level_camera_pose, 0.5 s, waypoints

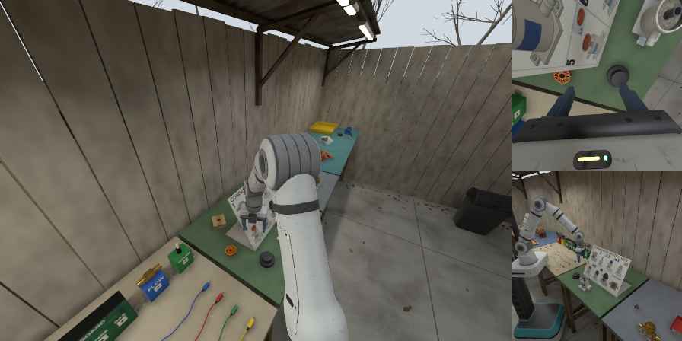R -7 627 558, 0 100 0, 99 0 -16, 76. Base. Camera 795, 0 51 86, 100 0 0
R498657390500600500599500484076 B500500500

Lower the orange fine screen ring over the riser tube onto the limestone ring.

R474672385500600500592500461076
